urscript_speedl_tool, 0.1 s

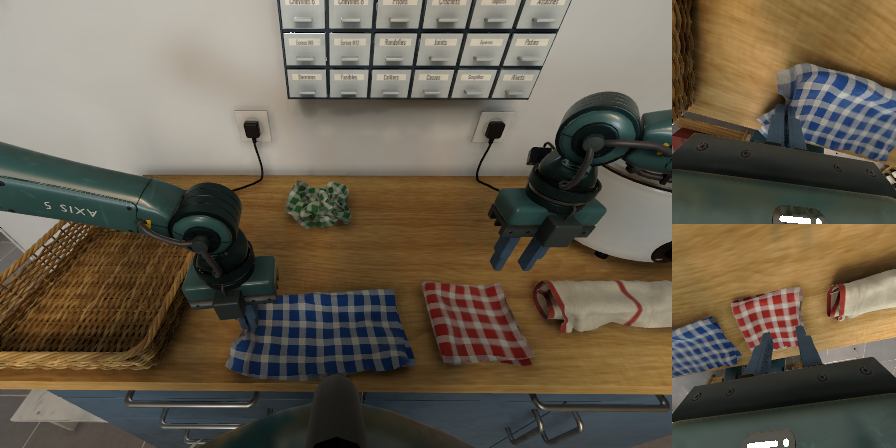R 269 332 285, 0 100 0, 100 0 -1, 33. L -136 409 231, 0 100 0, 99 0 11, 2. Base. Head 0 42. Camera 1358, 0 67 74, 100 0 0

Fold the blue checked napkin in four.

speedl(in_tool([0.000, 0.000, 0.000, 0.00, 0.00, 0.00]), a=5) # right
rq_move(179) # right
speedl(in_tool([0.004, 0.054, -0.071, 0.18, 0.01, 0.00]), a=5) # left
rq_move(255) # left
set_base([0.000, 0.000, 0.00])
set_head([0.00, 0.00])
